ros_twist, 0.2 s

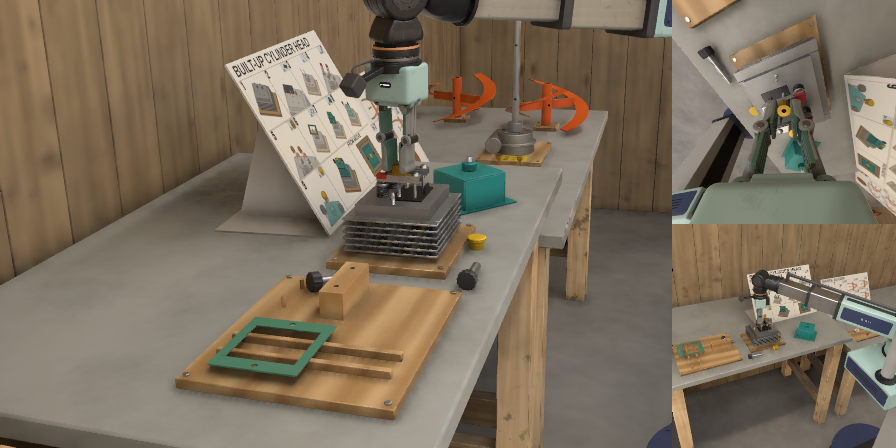R 565 471 128, 0 0 -100, 95 -31 0, 16. Base. Camera 208 1633 446, 34 -88 -32, -94 -35 -4

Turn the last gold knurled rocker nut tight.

twist: {linear: {x: 0.000, y: -0.005, z: -0.001}, angular: {x: 0.00, y: 0.00, z: -0.54}}
gripper: {position: 0.031}
cmd_vel: {linear: {x: 0.000, y: 0.000}, angular: {z: 0.00}}
